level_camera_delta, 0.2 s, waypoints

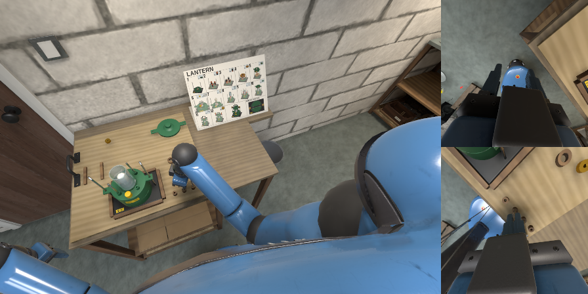R -152 711 310, -20 98 4, 17 0 99, 4. L -538 733 38, -8 100 3, 52 1 85, 54. Base. Camera 815, 0 83 56, 100 0 0

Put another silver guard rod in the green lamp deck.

R500496500500500500496 L500500500 B500500500
